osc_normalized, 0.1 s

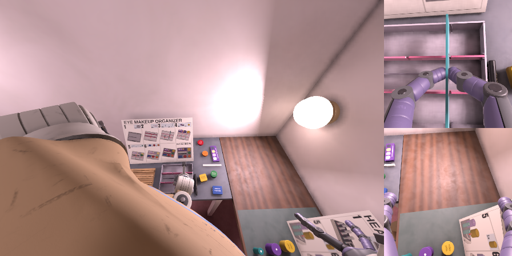R 388 -222 300, 63 44 -64, 57 -82 0, 126, tips 0 -74 146, 0 74 147. L 252 285 58, 33 41 -85, 72 -69 -6, 0, tips 0 6 145, 0 -8 146. Base. Head 42 48. Camera 71 51 793, 49 45 -74, 67 -74 0

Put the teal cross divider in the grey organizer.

[0.000, 0.000, 0.000, 0.000, 0.000, 0.000, -1.00, 0.000, 0.000, 0.000, 0.000, 0.000, 0.000, 0.001, 0.001, -0.012, 0.000, 0.000, 0.000, 1.00, 0.000, 0.000, 0.000, 0.000, 0.000, 0.000, 0.000, 0.000, 0.000, 0.000, 0.000]
